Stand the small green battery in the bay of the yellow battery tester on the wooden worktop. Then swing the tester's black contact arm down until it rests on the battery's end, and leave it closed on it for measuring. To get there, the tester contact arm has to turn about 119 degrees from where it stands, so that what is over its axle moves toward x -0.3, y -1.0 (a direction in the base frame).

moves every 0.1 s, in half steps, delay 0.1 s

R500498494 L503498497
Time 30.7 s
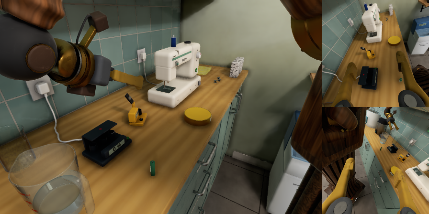C528 R623527388420538454449497586100e718463371 L475534351527547584595503469100e496444316

L497500497498498499500
L493504502494496498500e508506536
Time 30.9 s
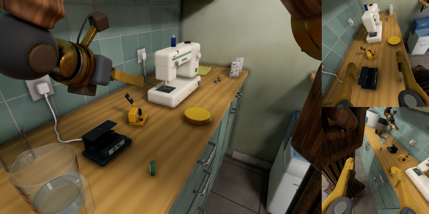C528 R623527388420538454449497586100e718463371 L475534351526547584595503469100e496444316

L486510509487488494500
L480518517480482490500
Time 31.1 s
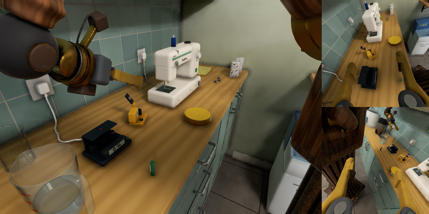C528 R623527388420538454449497586100e718463371 L474535351526548584595501470100e496444317

L476522521474476488500
L476526521471472485500
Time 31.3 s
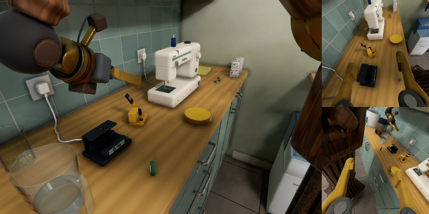C528 R623527388420538454449497586100e718463371 L472537353523553582597496476100e497444320

L479528521469468486500e533506572
L483532517469466486500
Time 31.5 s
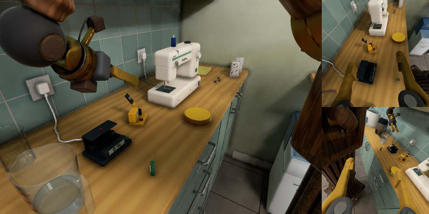C528 R623527388420538454449497586100e718463371 L470539355518559578598489485100e499444324

L487532515469466486500
L492532512472466486500
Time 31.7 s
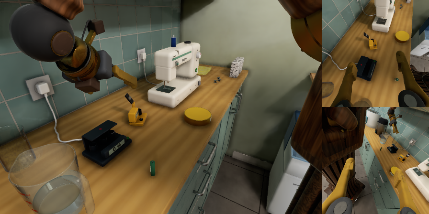C528 R623527388420538454449497586100e718463371 L468542357513566574599484496100e501445329

L495532509474464488500
L499532504474462490500
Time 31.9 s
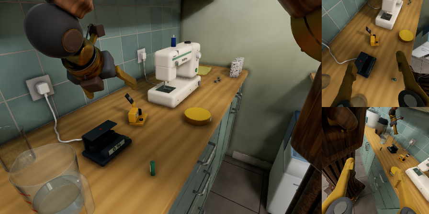C528 R623527388420538454449497586100e718463370 L468545359509571570598480508100e504445333

L503532503474462490500
L506532500475462492500e548514569
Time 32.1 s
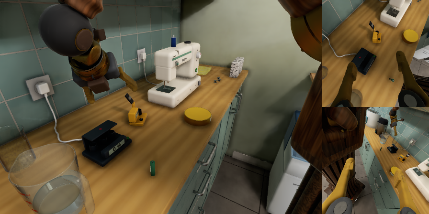C528 R623527388420538454449497586100e718463370 L468547359505575566596478517100e506445336

L507530498475460492500
L510530495477460493500
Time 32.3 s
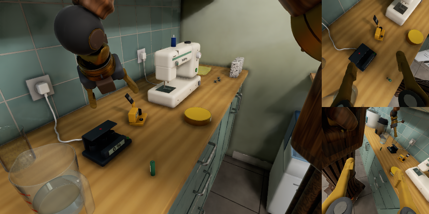C528 R623527388420538454449497586100e718463370 L468550360500580560593477530100e509445340

L511528494478460494500
L512528492480460496497
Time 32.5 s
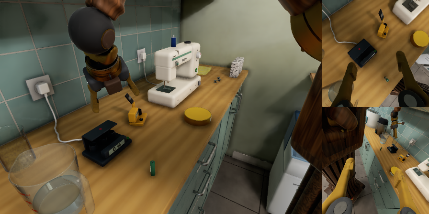C528 R623527388420538454449497586100e718463371 L469553360494585552586478546100e513446345

L514526491479458497500
L514526491480458498493
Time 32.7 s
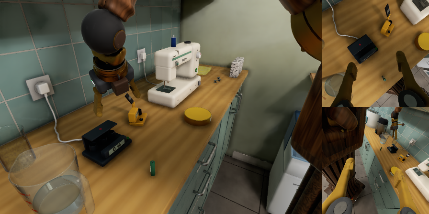C528 R623527388420538454449497586100e718463371 L470555360490587548581480554100e516446348

L515524489482458500500e560522556
L516524488483456501496e559524554
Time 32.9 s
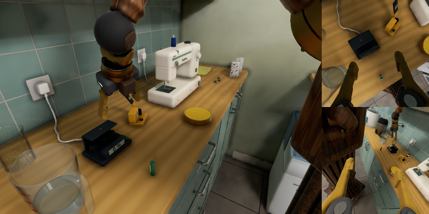C528 R623527388420538454449497586100e718463371 L471558359484591539571484568093e520447351

L518524486483456501500e560524550
L518524486485456502496e557524545
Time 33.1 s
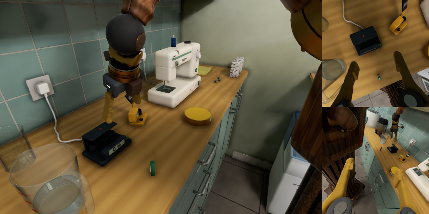C528 R623527388420538454449497586100e718463371 L473560359479592532562488578089e524448355

L519524485485456502500e554524539
L522522484486456504496e550522534
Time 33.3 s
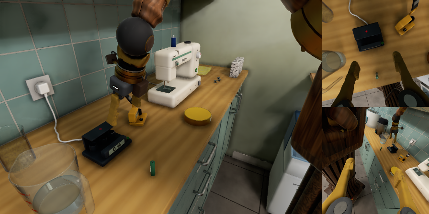C528 R623527388420538454449497586100e718463371 L474562358474594524551492586085e529450358

L521522482486456507500e546520530
L523522480486456509496
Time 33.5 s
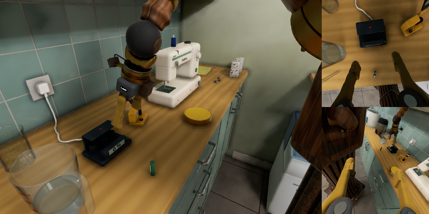C528 R623527388420538454449497586100e718463371 L476564357470594516539496592081e533451361

L523524480486456509500
L523524480488458511496
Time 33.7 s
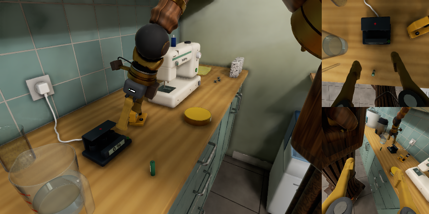C528 R623527388420538454449497586100e718463371 L477566356466594508526501597077e537453364

L523524480489458512500
L524522479491458513496
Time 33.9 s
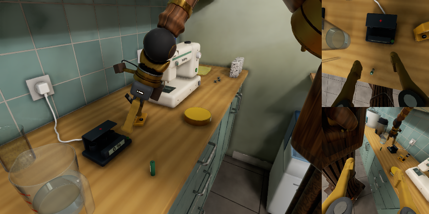C528 R623527388420538454449497586100e718463371 L479567355463593502516504599073e541455366

L524522479492456515500
L524520479491456516495
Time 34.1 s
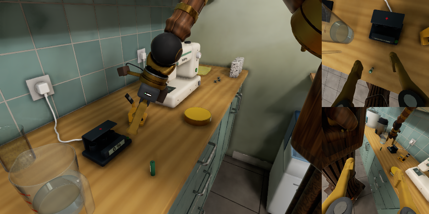C528 R623527388420538454449497586100e718463371 L481569354458591493500508600069e545457368

L526520480493458517500
L526520480493458520495
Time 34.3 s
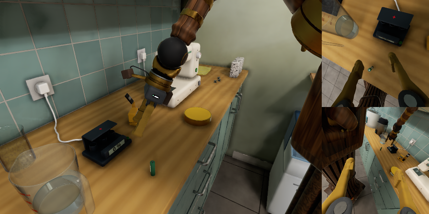C528 R623527388420538454449497586100e718463371 L483571353455588485486510599064e548459369

L527520478493460520500
L527520478494460522495
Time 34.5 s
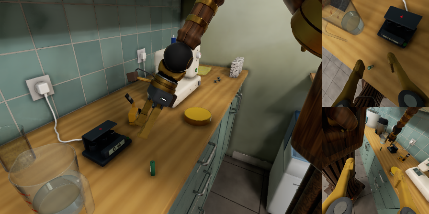C528 R623527388420538454449497586100e718463371 L485572352452585477474511596059e551461371

L528520477493460523500
L528522477494462524496e508538515
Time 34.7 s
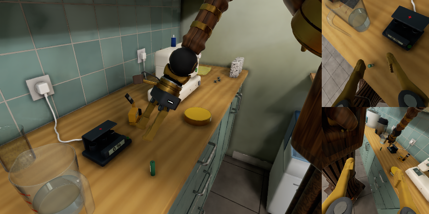C528 R623527388420538454449497586100e718463371 L488574350450581470462510592054e554464372

L531522477495462527500e508542515
L531522477496464529500e508544515
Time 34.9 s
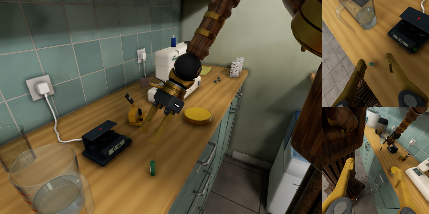C528 R623527388420538454449497586100e718463371 L490576348448577462450509586051e556467373

L530522478496468526500e501542514
L527524478497474521500e497540513
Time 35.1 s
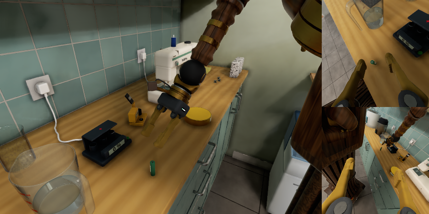C528 R623527388420538454449497586100e718463370 L493578347446572456441505580051e559471375

L521524482498480517500
L516522485
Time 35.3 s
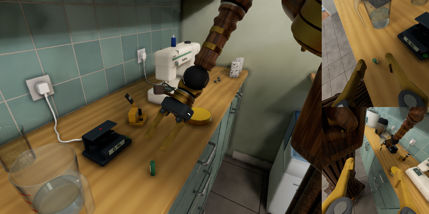C528 R623527388420538454449497586100e718463370 L495580345445568451434502575051e560474376

L511518488
L505514491
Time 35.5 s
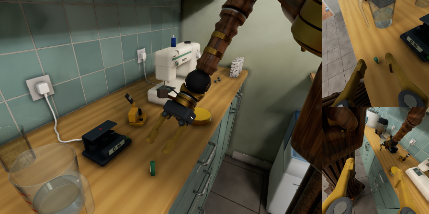C528 R623527388420538454449497586100e718463370 L496582345445566449432500573051e561477376

hold
L500504497
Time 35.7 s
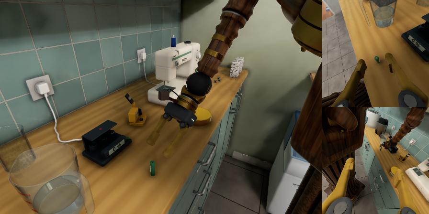C528 R623527388420538454449497586100e718463370 L497583344445566449432500573051e562479377

hold
hold
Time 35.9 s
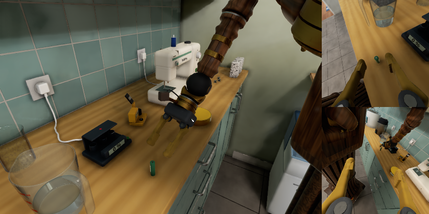C528 R623527388420538454449497586100e718463370 L497583344445566449432500573051e562479377

hold
hold
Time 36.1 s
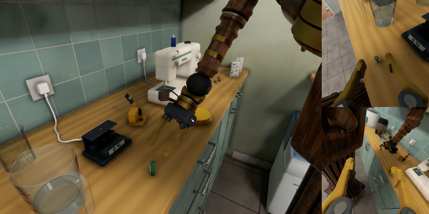C528 R623527388420538454449497586100e718463370 L497583344445566449432500573051e562479377

L500500494
L499500492
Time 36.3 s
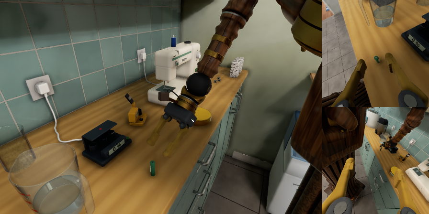C528 R623527388420538454449497586100e718463370 L497583344445566449432500573051e562479377

hold
hold
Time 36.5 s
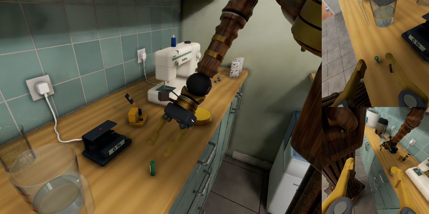C528 R623527388420538454449497586100e718463370 L497583344445566449432500573051e562479377

hold
hold
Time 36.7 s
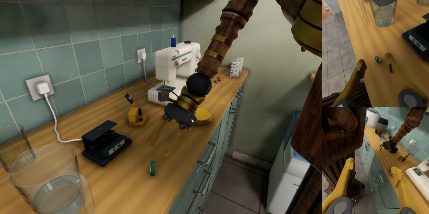C528 R623527388420538454449497586100e718463370 L497583344445566449432500573051e562479377

L498508493
L494516489500500500491
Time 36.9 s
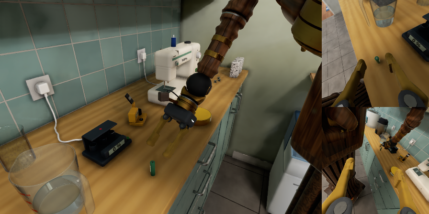C528 R623527388420538454449497586100e718463370 L497583344445566449432500573051e562479377

L488530484
L482540481500500500486
